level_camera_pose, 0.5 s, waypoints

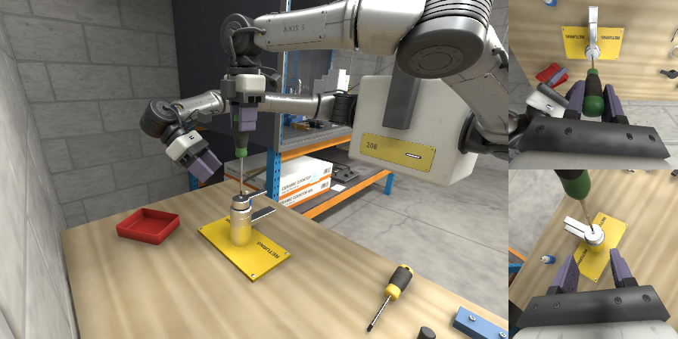R -107 218 559, 69 71 -14, -20 0 -98, 52. L -24 99 544, -2 100 -1, 53 0 -85, 28. Base. Camera 426, 1 36 93, 100 -2 0
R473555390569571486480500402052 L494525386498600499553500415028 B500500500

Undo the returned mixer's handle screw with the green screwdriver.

R473554390 L494525385498600501445500416000
